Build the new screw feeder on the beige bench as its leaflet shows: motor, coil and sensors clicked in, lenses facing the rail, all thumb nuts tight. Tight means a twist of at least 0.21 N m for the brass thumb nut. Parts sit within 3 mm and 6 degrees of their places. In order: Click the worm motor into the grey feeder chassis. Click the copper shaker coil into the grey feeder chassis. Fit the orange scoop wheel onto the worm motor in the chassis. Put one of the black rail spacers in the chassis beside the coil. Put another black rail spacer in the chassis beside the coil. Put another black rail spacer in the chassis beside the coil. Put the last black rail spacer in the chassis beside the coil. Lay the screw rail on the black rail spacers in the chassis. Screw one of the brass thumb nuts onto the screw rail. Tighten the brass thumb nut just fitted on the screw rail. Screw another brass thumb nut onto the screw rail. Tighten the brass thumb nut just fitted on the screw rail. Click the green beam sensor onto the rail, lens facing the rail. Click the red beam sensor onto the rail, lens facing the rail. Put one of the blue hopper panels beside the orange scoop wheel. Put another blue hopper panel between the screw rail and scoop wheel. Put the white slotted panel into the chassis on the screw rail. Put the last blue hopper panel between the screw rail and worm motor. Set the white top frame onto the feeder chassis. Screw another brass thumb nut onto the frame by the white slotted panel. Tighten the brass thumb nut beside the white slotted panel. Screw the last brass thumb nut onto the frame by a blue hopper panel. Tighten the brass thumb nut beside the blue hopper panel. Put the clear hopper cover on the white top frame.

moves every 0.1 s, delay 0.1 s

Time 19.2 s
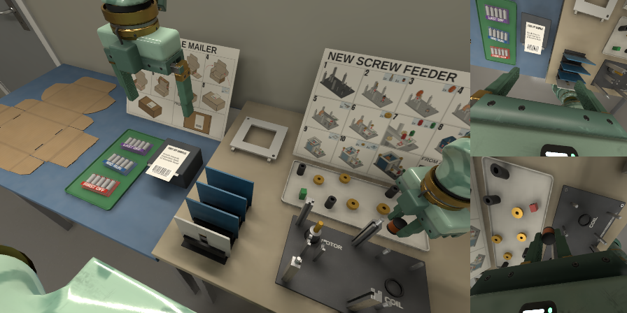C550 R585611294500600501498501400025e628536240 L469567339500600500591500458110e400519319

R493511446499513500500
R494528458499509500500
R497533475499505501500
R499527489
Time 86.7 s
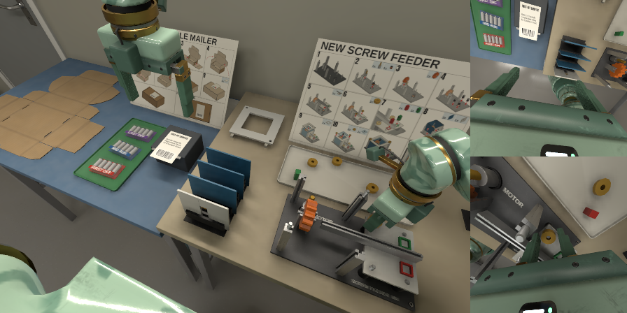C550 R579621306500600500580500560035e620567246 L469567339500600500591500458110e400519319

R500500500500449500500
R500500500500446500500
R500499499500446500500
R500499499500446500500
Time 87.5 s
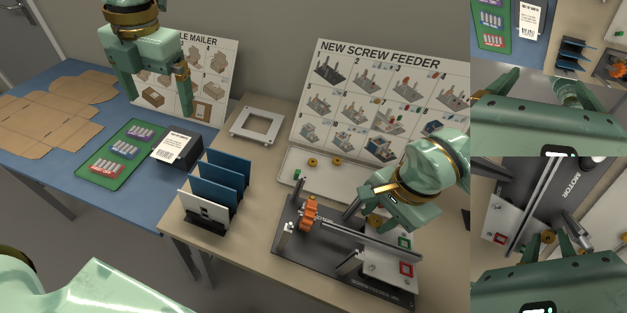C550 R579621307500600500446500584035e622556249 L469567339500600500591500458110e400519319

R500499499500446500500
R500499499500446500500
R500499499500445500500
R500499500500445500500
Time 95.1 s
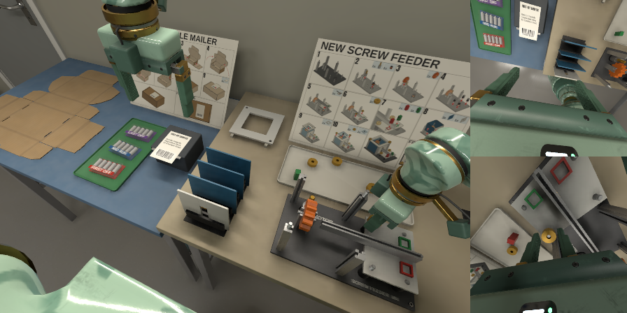C550 R580621306500600500428501431035e622546251 L469567339500600500591500458110e400519319

R500499500500446500500
R500499500500446500500
R500499500499446500500
R500500500499446500500
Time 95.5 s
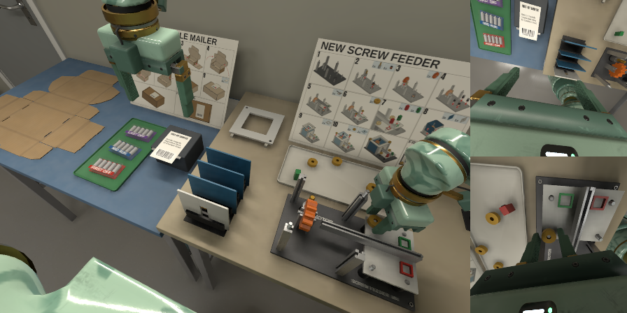C550 R580621307500600501498501400035e621541253 L469567339500600500591500458110e400519319

R500500499500446500500
R499499499500445500500
R500499499500446500500
R500499500500448500500
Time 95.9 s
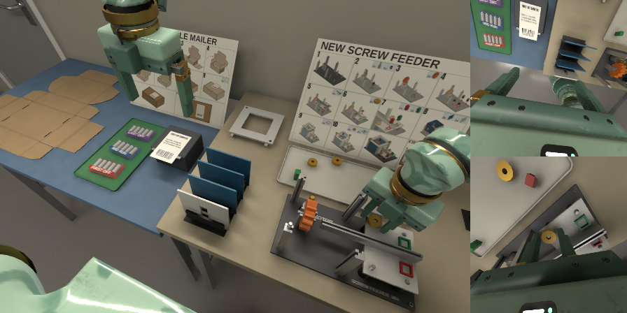C550 R579621307500600500569500428035e620537254 L469567339500600500591500458110e400519319

R500500500500463500500
hold
R500500500500497500500
R500499500500500500482
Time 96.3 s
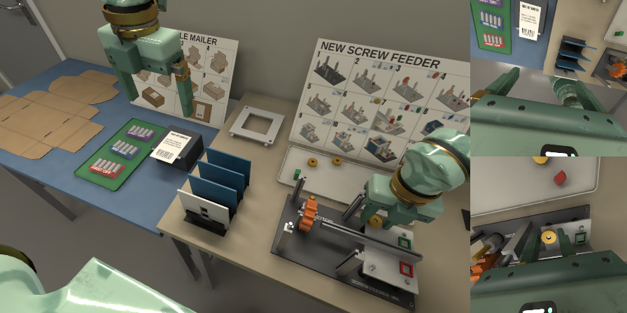C550 R579621307500600501593500463035e620535255 L469567339500600500591500458110e400519319

hold
hold
hold
R500499499500502500500
R500499499500518500500
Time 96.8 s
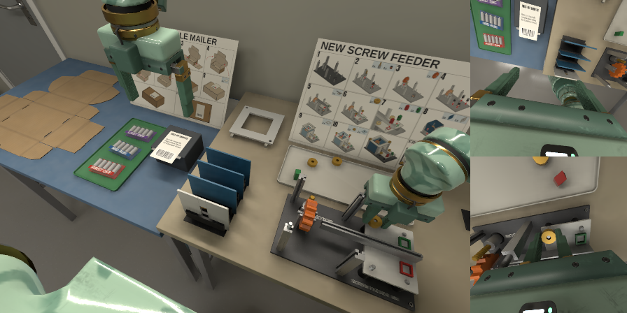C550 R579621307500600501593500463027e620535255 L469567339500600500591500458110e400519319

R500499499500538500500
R500499499500551500500
R500499500500554500500
R499499500500554500500
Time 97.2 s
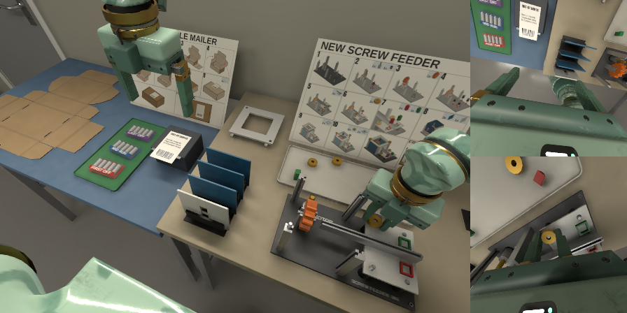C550 R580621307500600500559500419027e621538254 L469567339500600500591500458110e400519319

R499499500500555500500
R499499500500555500500
R499499500500554500500
R499499500500554500500
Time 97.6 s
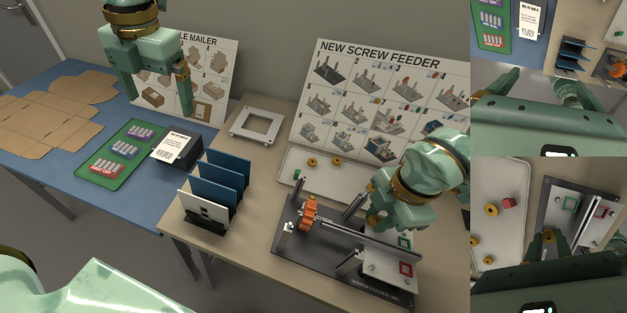C550 R579621307500600500494500400027e621541253 L469567339500600500591500458110e400519319

R499499500500555500500
R499499501501555500500
R499499501501554500500
R499499501501555500500
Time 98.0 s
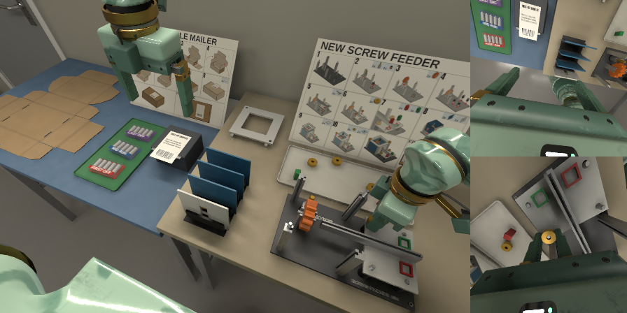C550 R580621306500600500419500441027e622547251 L469567339500600500591500458110e400519319

R499499501501555500500
R499499501501554500500
R499499501501554500500
R500499501501555500500
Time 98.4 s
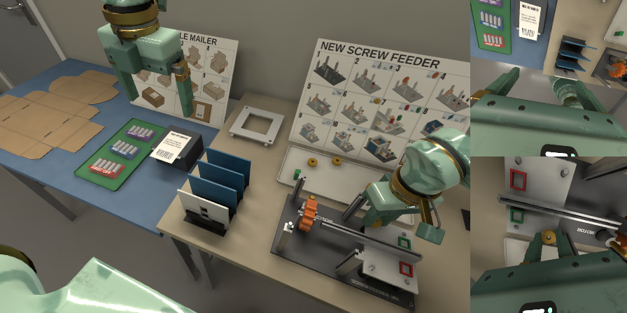C550 R579621306500600500401500516027e622552250 L469567339500600500591500458110e400519319

R500499501501555500500
R500499501501554500500
R500498501500554500500e499508499
R500498501500555500500
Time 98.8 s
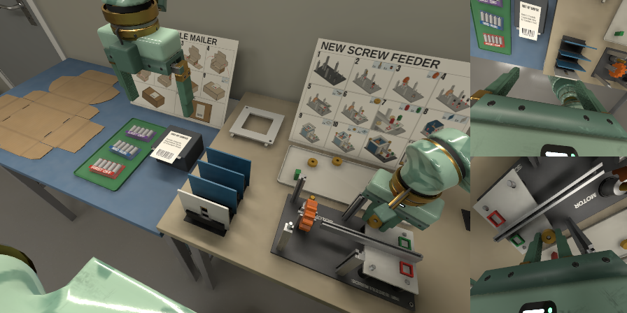C550 R580621306500600500434500575027e622556249 L469567339500600500591500458110e400519319

R500498501500555500500
R500498501500554499500
R500498501500554499500
R500498501501555500500
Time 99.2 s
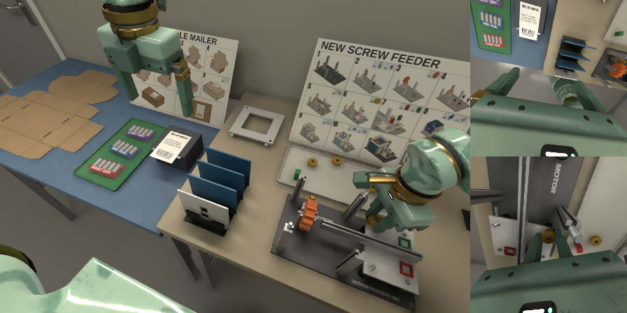C550 R579621306500600500517500599027e621561248 L469567339500600500591500458110e400519319

R500498501501555500500
R500498501501554500500
R500498501501553500500
R500498500501537500500
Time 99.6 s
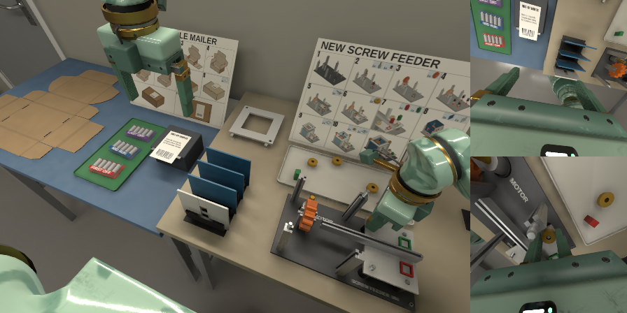C550 R579621306500600500582500558027e619567246 L469567339500600500591500458110e400519319

R500498500501516500500
hold
hold
R499498500500500500510
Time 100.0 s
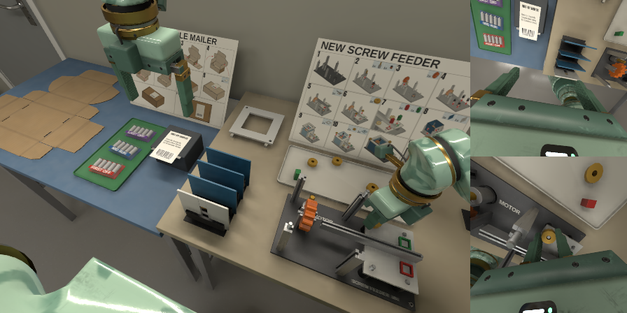C550 R580621306500600500593500537027e619569246 L469567339500600500591500458110e400519319

R499498500500500500509
hold
hold
R500500499500491500500
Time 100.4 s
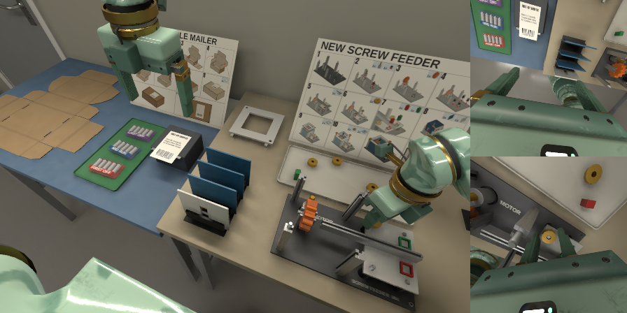C550 R579620307500600500593500537036e619568246 L469567339500600500591500458110e400519319

R500500499500471500500
R500500500500454500500
R500499500500447500500
R500499500500446500500
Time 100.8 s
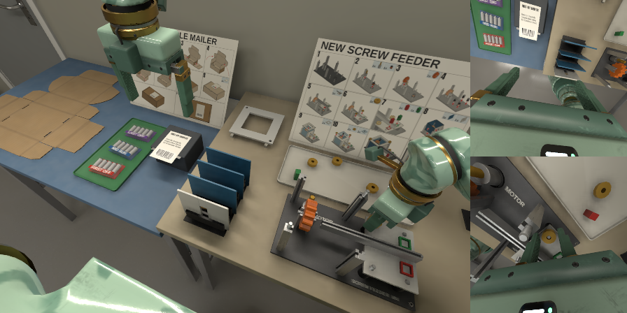C550 R579621307500600500567500574036e620564247 L469567339500600500591500458110e400519319

R500499499500446500500
R501499499500446500500
R500499499500446500500
R500499500500446500500
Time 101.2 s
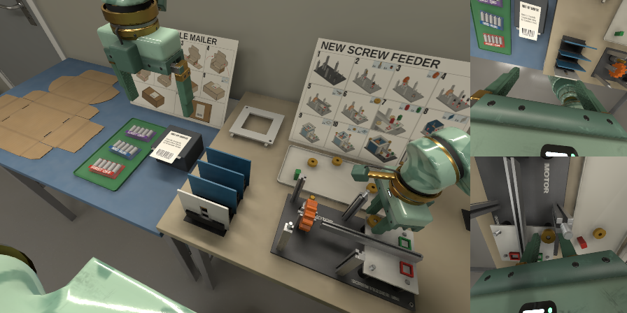C550 R580620306500600500495500600036e621558248 L469567339500600500591500458110e400519319

R500499500500446500500
R500499500500446500500
R500500499500446500500
R500500499500445500500
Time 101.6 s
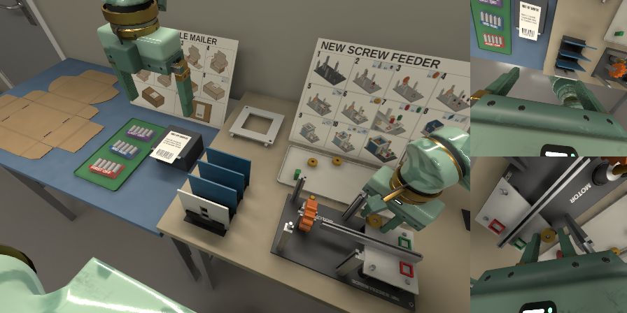C550 R579620307500600500426500567036e622553250 L469567339500600500591500458110e400519319

R500499499500445500500
R500499500500446500500
R500499500500446501500
R500499499500446501500
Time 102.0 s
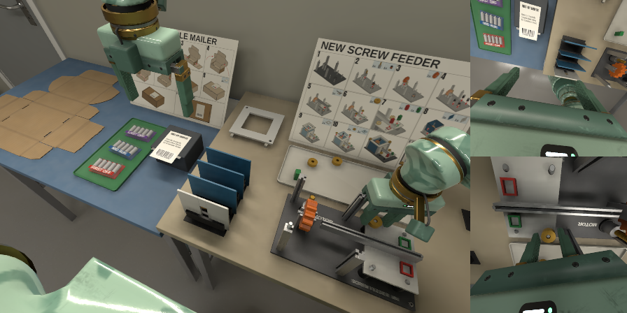C550 R579620307500600500400500504036e622549251 L469567339500600500591500458110e400519319

R500499499500446500500
R500499500500446500500
R500500500500446500500
R500499500500446500500
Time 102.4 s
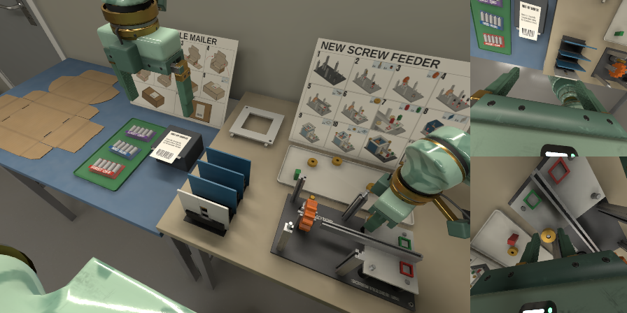C550 R580620307500600500433500426036e622544252 L469567339500600500591500458110e400519319

R500499499500446500500
R500499499500446500500
R500499499500446500500
R500500500500446500500
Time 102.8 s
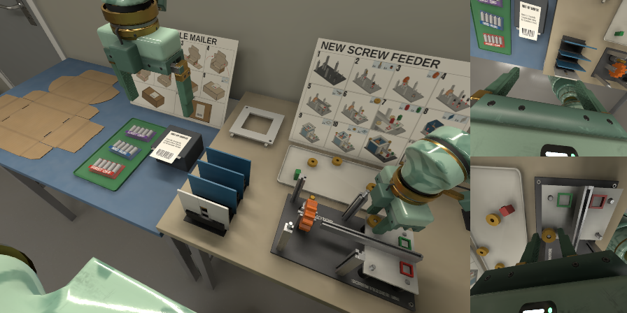C550 R579620307500600500505500400036e621539253 L469567339500600500591500458110e400519319

R500500500500446500500
R500499500500446500500
R500499499500446500500
R500499500500454500500
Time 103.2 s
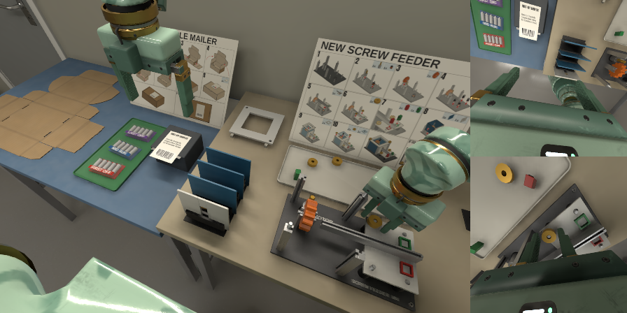C550 R579620307500600501574500433036e620536254 L469567339500600500591500458110e400519319

R500499499499474500500
R500499500
R500500500500499500500
R500500500500500500481
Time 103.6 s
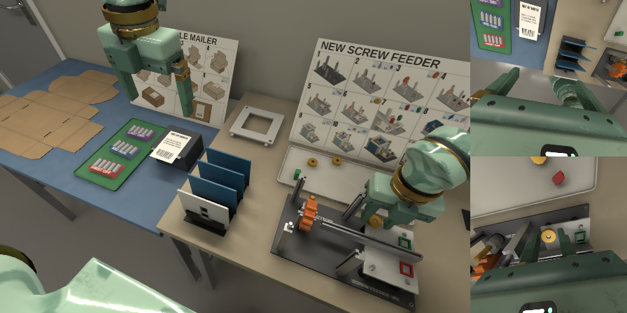C550 R579620307500600500592500461036e620534255 L469567339500600500591500458110e400519319

hold
hold
hold
R500499499500508500500
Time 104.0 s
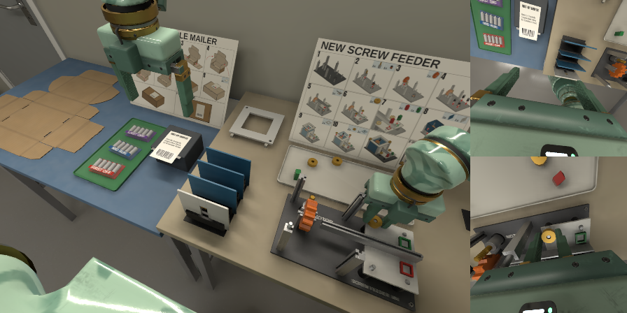C550 R579620307500600500592500461027e620535255 L469567339500600500591500458110e400519319

R500499499500528500500
R500499499500546500500
R499499499500553500500
R499499499500554500500
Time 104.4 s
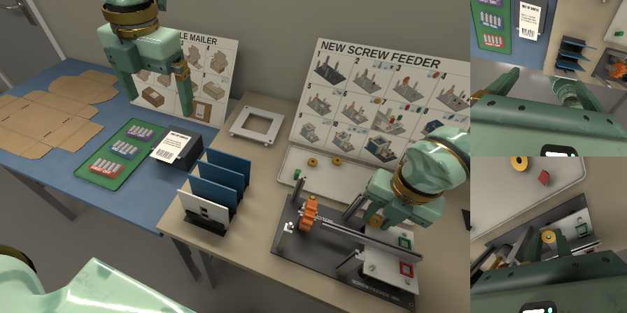C550 R580620307500600500565500424027e620537254 L469567339500600500591500458110e400519319

R499499500500553500500
R499499500500554500500
R499499500500554500500
R499499500500554500500
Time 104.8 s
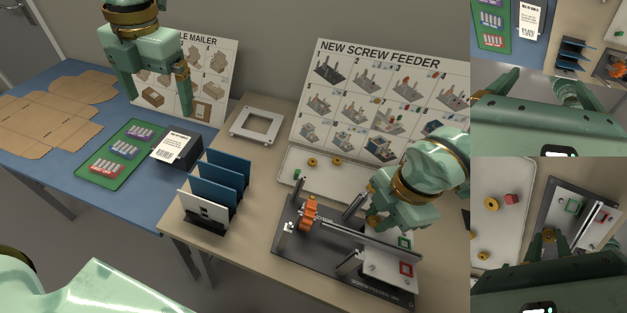C550 R580620307500600500503500400027e621540253 L469567339500600500591500458110e400519319

R499499500500553500500
R499499501500554500500
R499499501500554500500
R499499501501553500500
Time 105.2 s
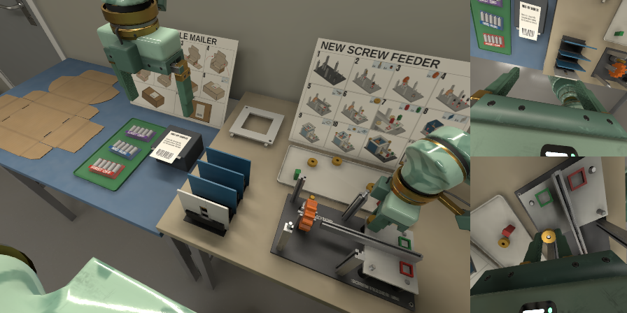C550 R580620306500600499425500434027e622545252 L469567339500600500591500458110e400519319

R499499501501553500500
R499499501501554500500
R499499501501554500500
R499499502501554500500
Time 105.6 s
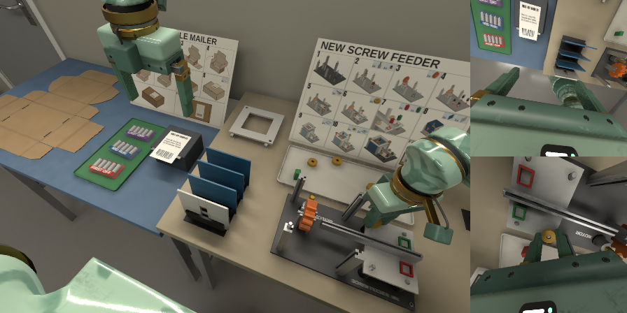C550 R579620306500600500400500505027e622550250 L469567339500600500591500458110e400519319

R500499502501554500500
R500499502501554500500
R500499502501554500500
R500499501500553500500
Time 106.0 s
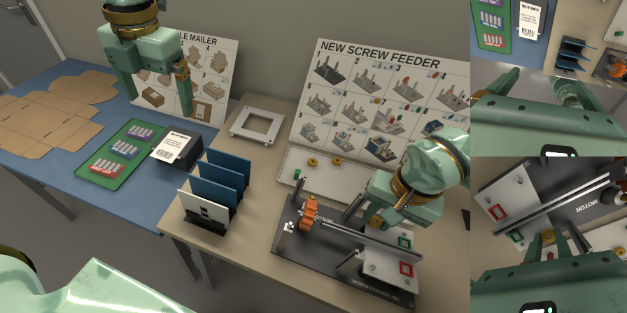C550 R579620306500600500432500574027e622555249 L469567339500600500591500458110e400519319

R500498501500553500500
R500498501500551500500
R500498501500545500500
R500498501500539499500
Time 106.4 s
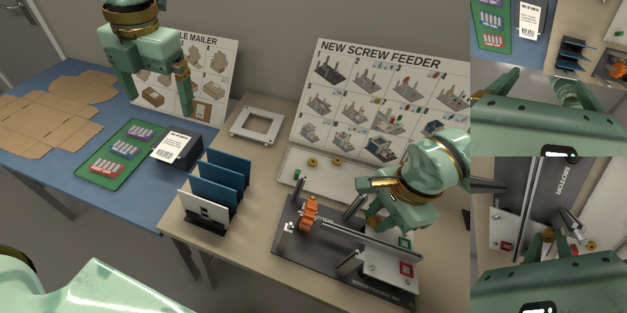C550 R579620306500600500500500600026e621560247 L469567339500600500591500458110e400519319

R500498501500537499500
R500498501501531500500
R500498501501518500500
hold
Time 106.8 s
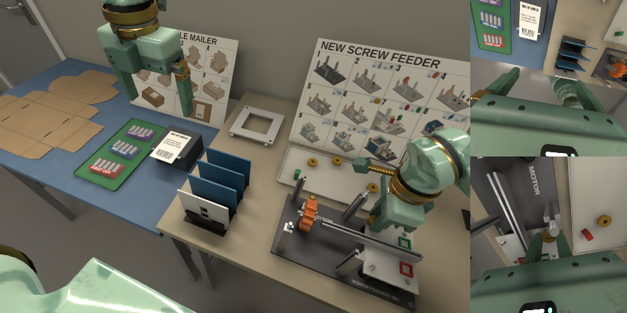C550 R579620306500600500545500589027e620563247 L469567339500600500591500458110e400519319

hold
R500498500500501500510
R500498500500500500509
hold
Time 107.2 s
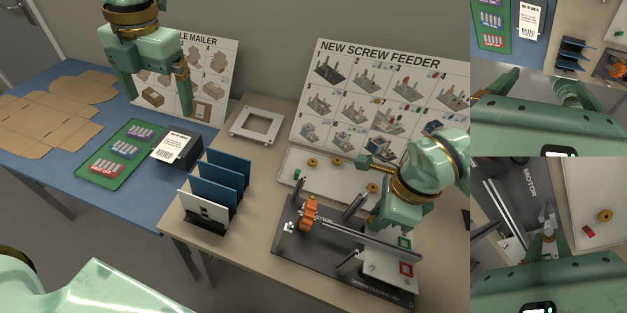C550 R579620307500600500547500588036e620563247 L469567339500600500591500458110e400519319

hold
hold
R500492500
R501482502
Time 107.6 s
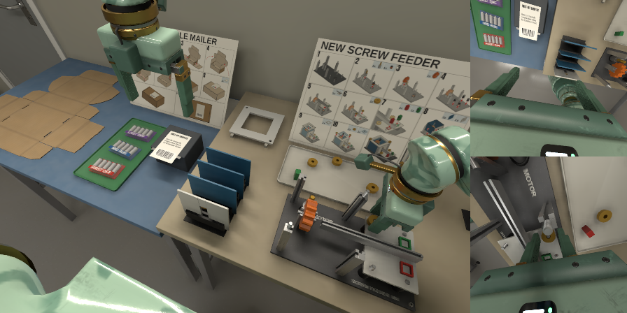C550 R579620306500600500547500588036e620563247 L469567339500600500591500458110e400519319

R505475509501487500500
R509473516500471500503
R511480521500461500500
R512490523500458500500
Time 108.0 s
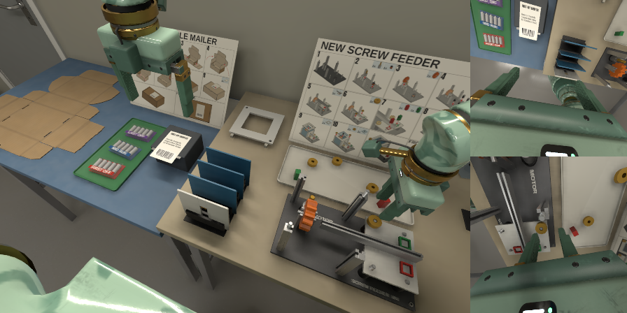C550 R583609312500600500515500599039e621554251 L469567339500600500591500458110e400519319

R512499523500456500500
R512503523500456499503
R511506522501456500500
R511507521501456500500
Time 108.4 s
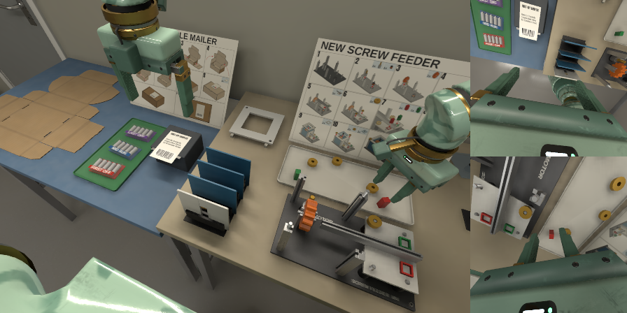C550 R588610322500600500453500589042e618550256 L469567339500600500591500458110e400519319

R512509520501456500500
R511512520500456500500
R511517520500456500500
R510523520501457499500
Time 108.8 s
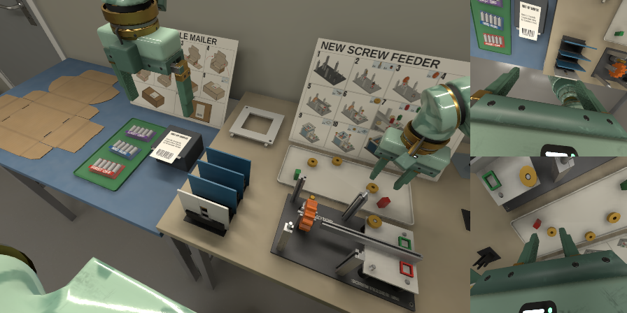C550 R593616330499600499410500543042e613549262 L469567339500600500591500458110e400519319

R507526514501470499500
R504525507501485500500
R502517502501495500500
hold
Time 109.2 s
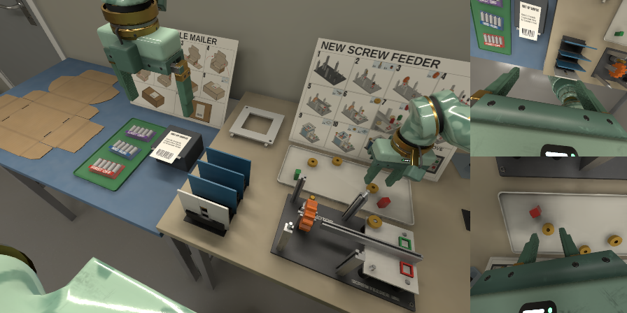C550 R595625334500600500401500516042e609553265 L469567339500600500591500458110e400519319

hold
hold
R499506500
R499512500
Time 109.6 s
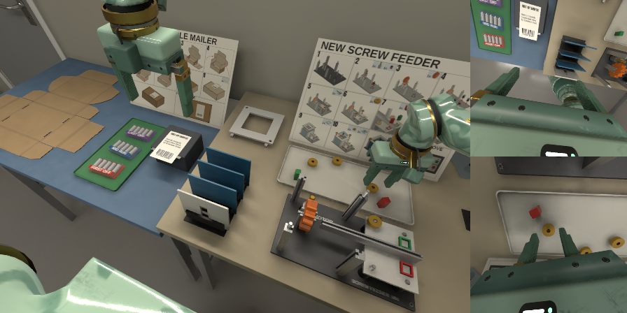C550 R595626335500600500401500516042e609554266 L469567339500600500591500458110e400519319

R500514500
R500511500
R499507499
hold
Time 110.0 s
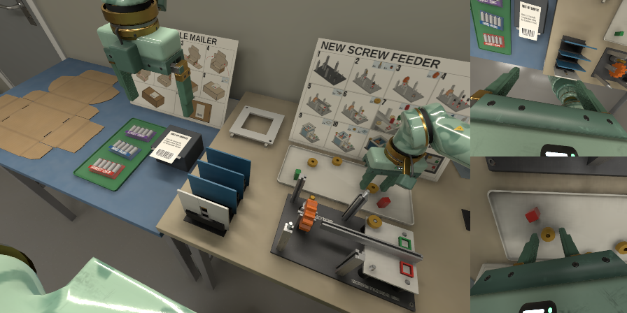C550 R595631335500600500401500516042e607557266 L469567339500600500591500458110e400519319

hold
R501499500500500500460
hold
hold
